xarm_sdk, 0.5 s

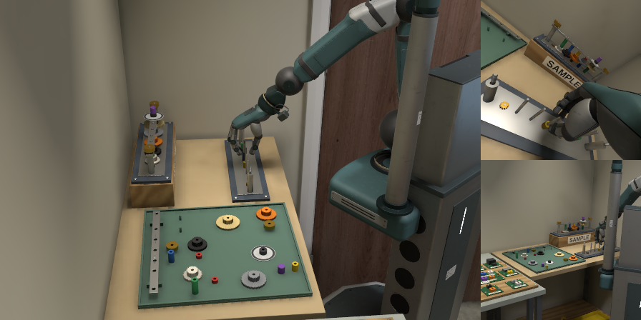R 364 285 869, 0 0 -100, 76 65 0, 19, tips 15 30 124, 24 63 125, 7 64 125. Base. Camera -689 1231 1641, 65 -57 -49, -66 -75 0
arm.set_servo_cartesian([364.3, 284.9, 868.8, 179.9, -0.1, 130.9])
arm.set_gripper_position(165)
arm.move_thumb(15.1, 29.8, 124.4)
arm.move_index(24.1, 63.0, 125.0)
arm.move_middle(6.9, 63.9, 124.9)
base.move(0.0, 0.0, 0.0)

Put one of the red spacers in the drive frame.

arm.set_servo_cartesian([327.9, 339.6, 902.2, 179.8, 0.1, 139.7])
arm.move_thumb(15.2, 29.5, 124.0)
arm.move_middle(6.8, 64.7, 124.9)
